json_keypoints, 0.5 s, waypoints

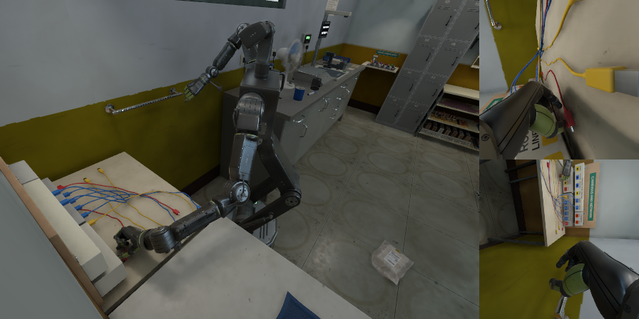R 445 -217 248, 68 -7 -73, 9 100 -1, 13, tips 15 27 125, 15 67 125, 6 44 74, -10 40 66, -22 39 59. L 418 644 16, 64 43 -63, -56 83 0, 14, tips 13 -26 125, 16 -66 125, 6 -43 74, -10 -40 66, -21 -39 60. Base. Camera 11 1014 763, 5 -80 -59, -99 -13 9
{"right": {"points": [364.2, -208.6, 335.9, 443.7, -233.6, 248.0, 446.8, -200.5, 247.7], "thumb": [15.4, 27.1, 124.8], "index": [15.3, 66.9, 125.4], "middle": [6.4, 43.6, 74.0], "ring": [-10.2, 40.1, 65.8], "little": [-21.6, 39.4, 59.4]}, "left": {"points": [341.0, 591.6, 92.4, 408.6, 657.6, 16.5, 427.4, 629.7, 16.5], "thumb": [13.0, -26.1, 124.7], "index": [15.5, -66.4, 125.3], "middle": [6.4, -43.0, 73.9], "ring": [-9.7, -40.2, 66.0], "little": [-21.1, -38.8, 59.7]}, "base": [0.0, 0.0, 0.000]}

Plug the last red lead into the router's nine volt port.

{"right": {"points": [363.9, -208.5, 336.2, 443.1, -233.4, 248.1, 446.3, -200.8, 247.9], "thumb": [15.4, 27.5, 124.3], "index": [15.5, 66.3, 125.6], "middle": [6.3, 43.4, 73.8], "ring": [-10.3, 40.1, 65.6], "little": [-21.4, 39.4, 59.5]}, "left": {"points": [327.5, 566.0, 109.1, 394.4, 632.2, 33.0, 412.3, 606.6, 32.9], "thumb": [16.6, -28.3, 124.5], "index": [15.1, -66.5, 125.3], "middle": [6.3, -43.2, 73.3], "ring": [-9.7, -40.3, 66.0], "little": [-20.9, -38.7, 59.8]}}
